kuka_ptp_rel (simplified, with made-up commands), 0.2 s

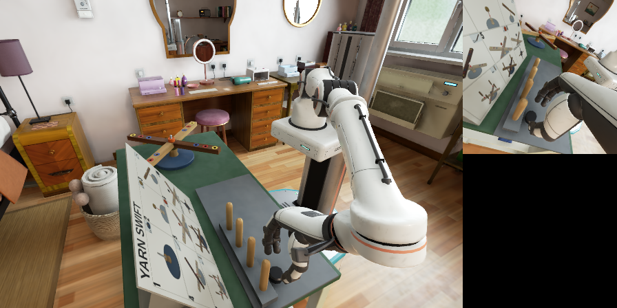R joints -47 76 27 -77 138 104, 607 407 73, 16 -6 -98, -30 -95 1, 53, tips 22 29 177, 34 103 178, 9 103 178, -14 57 94, -30 55 85. Torso joints 539. Base. Camera 882 619 577, -47 -71 -53, -84 55 0

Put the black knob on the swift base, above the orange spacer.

PTP_REL {A1 -0.08, A2 0.71, A3 -0.66, A4 0.26, A5 -0.27, A6 0.71}
GRIP(53.3)
